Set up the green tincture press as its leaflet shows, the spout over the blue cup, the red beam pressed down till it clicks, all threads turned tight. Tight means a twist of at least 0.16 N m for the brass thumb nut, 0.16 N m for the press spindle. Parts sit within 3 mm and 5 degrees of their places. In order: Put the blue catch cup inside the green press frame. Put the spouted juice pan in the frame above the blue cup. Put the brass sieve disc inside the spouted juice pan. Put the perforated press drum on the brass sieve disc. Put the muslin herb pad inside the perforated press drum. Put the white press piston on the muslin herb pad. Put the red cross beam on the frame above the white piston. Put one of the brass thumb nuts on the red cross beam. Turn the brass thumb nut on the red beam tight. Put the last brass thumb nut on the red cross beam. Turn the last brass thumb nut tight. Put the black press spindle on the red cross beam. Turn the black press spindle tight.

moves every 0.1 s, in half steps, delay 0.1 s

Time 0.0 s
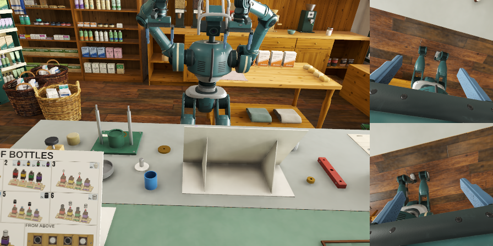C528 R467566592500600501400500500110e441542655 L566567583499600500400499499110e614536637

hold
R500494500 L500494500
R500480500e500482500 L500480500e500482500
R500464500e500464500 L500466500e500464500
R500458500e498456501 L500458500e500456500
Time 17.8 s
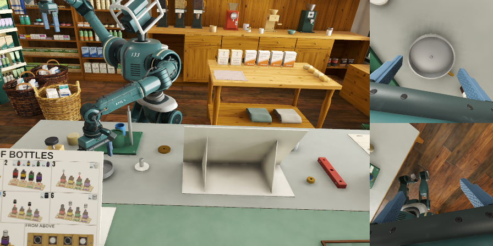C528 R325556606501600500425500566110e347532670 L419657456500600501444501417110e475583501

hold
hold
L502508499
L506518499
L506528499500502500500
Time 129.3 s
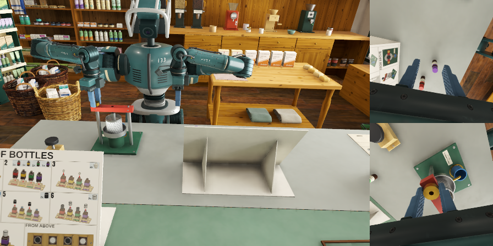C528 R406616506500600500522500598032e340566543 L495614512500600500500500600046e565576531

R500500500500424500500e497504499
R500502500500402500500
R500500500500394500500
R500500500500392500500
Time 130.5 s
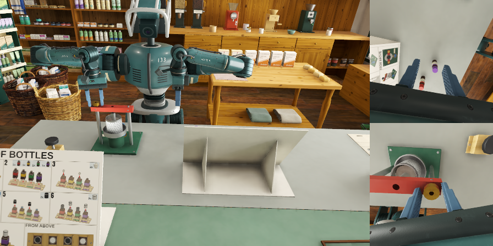C528 R406616506500600500412500453040e339574540 L495614512500600500500500600046e565576531

R499500498500458500500e500500500
R500500500500522500500
R500498500500568500500
R500498500500594500500
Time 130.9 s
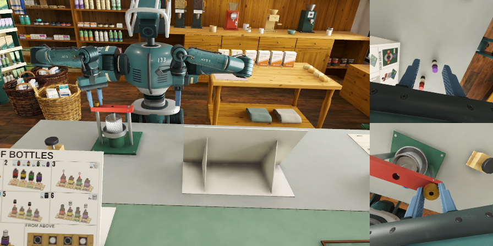C528 R406616506500600500410501456029e339573540 L495614512500600500499500600046e565576531

R500498500500604500500e501486506
R500498500500604500500
R500498500500604500500
R500498500500604500500
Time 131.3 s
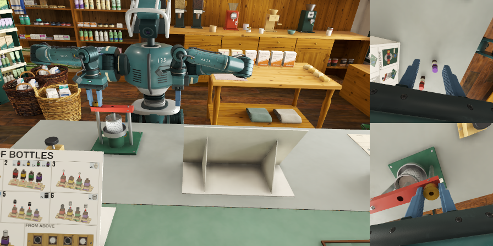C528 R406616506500600500405500531029e339571541 L495614512500600500500500600046e565576531

R500498500500604500500e503484505
R500498500500604500500
R500498500500604500500
R500498500502598499500
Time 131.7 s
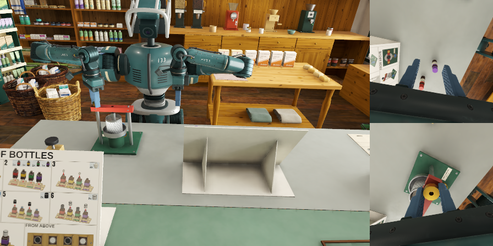C528 R406616506500600500452500588029e340569542 L495614512500600500500500600046e565576531

R500498500502562499500e502488504
R500500500500526500500
hold
hold
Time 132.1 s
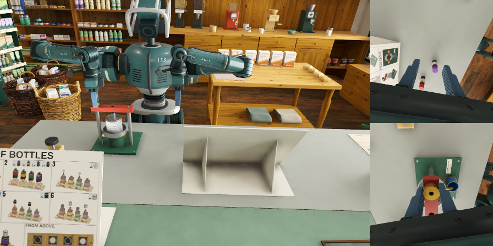C528 R406616506500600500478500598029e340567543 L495614512500600500500500600046e565576531

R500500500500516500500
R500500500500530500500
R500500500500524500500
R500500500500510500500
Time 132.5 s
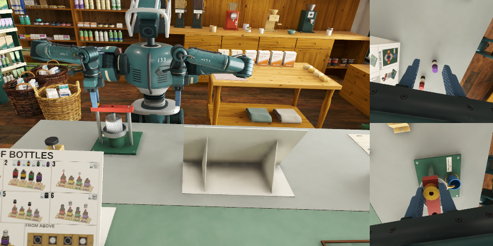C528 R406616506500600500492500600029e340567543 L495614512500600500500500600046e565576531

hold
hold
R500500500500502500511
R500502500
hold
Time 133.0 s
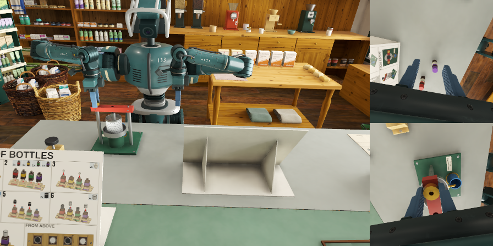C528 R406616506501600500493500600035e340567543 L495614512500600500500500600046e565576531

R500502500
hold
hold
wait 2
R500484500 L515504504500500500510
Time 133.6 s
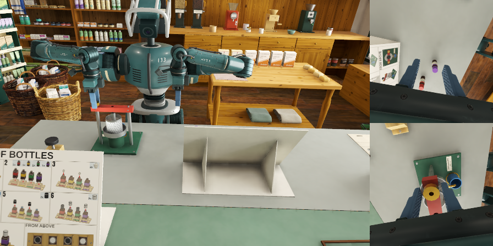C528 R406617506501600500493500600040e340567543 L495614512500600500500500600046e565576531

R500464500 L535510507500498500500
R497442504 L564520515500496500500
R489434510 L586526519500496500500
R474454520 L597530523500494500500
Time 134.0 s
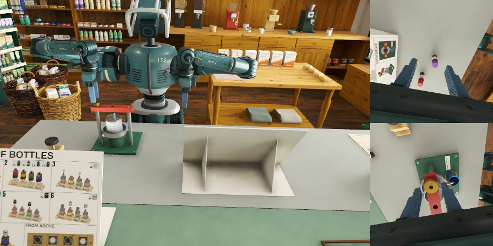C528 R405606507501600500493500600040e340564544 L507618515500600500497500600056e575580541

R458486532 L599530524500494500500
R438516545 L602530525500494500500
R425532556501500502500 L602530525502494499500
R421538560 L602530525502494499500
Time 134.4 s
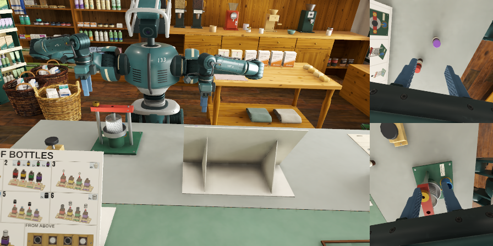C528 R393607516500600500493500600040e331571556 L529624520499600500493500600056e588588564

R425536556 L601532523499494498500
R443528542 L601532523499494498500
R464518527 L603530522
R484510513 L605530521500496500500
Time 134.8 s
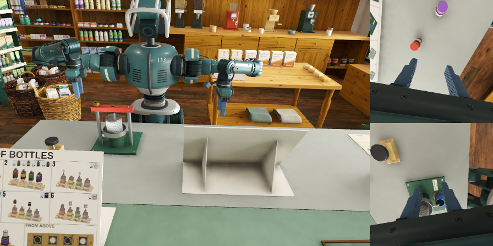C528 R380613525500600500493500600040e324582570 L551631526500600500489500599056e591591587

R495504503e498502505 L603532522500494500500e494514581
Re501494502 L601532523499492498500
L600530521499494498500
L603532522502494499500
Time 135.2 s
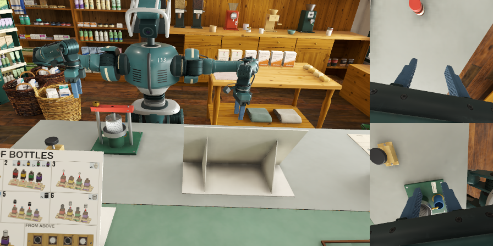C528 R379613526500600500494500600040e324582571 L574638531500600500484500599056e590594603

L603532522500494500500
R500500500 L603530522499494498500
L603530522499494498500
L603532522499494498500
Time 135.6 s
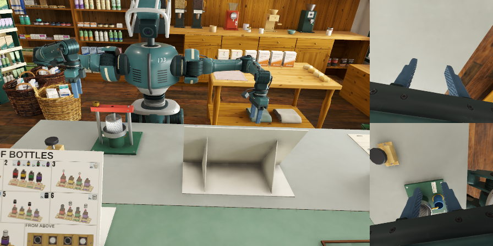C528 R379613526500600500494500600040e324582571 L596644536500600500480500598056e588593610

L603532522499494498500e496502506
L603530522499494498500e500508496
L602530520500494500500
L604532519500494500500
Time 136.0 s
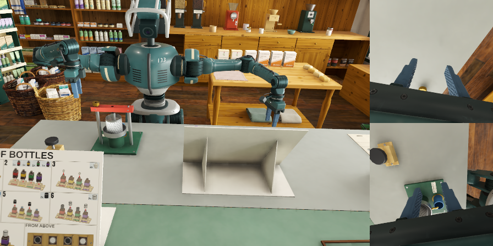C528 R379613526500600500494500600040e324581571 L618651542499600500476500597056e588594610

L604532519499494498500
L599530519499494498500
L594528518
L573522512499496498500
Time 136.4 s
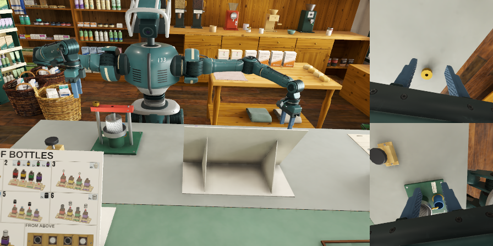C528 R379613526500600500494500600040e324582571 L639658547499600500472500596056e590593602

L547512505
L521506501
L506502499
hold
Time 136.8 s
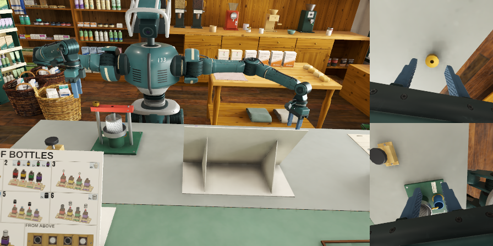C528 R379613526500600500494500600040e324582571 L646660548500600500471500596056e591593597

hold
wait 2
L497508499
L496520500
L496530502
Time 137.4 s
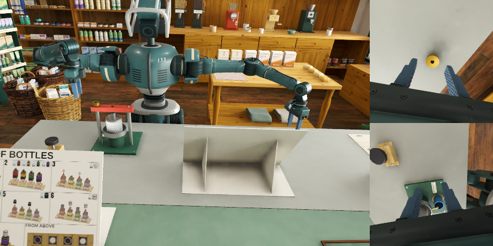C528 R379613526500600500494500600040e324582571 L645661548500600500471500596056e591593597

L498532501500500500460
L498528501500500500460
L500522500500500500460
L500512500500500500460
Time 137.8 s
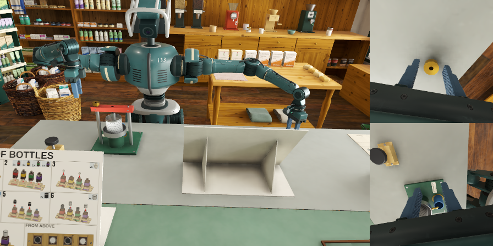C528 R379613526500600500494500600040e324581571 L645667548500600500471500596038e591593596

L500504500500500500467
hold
hold
L500484500500498500500
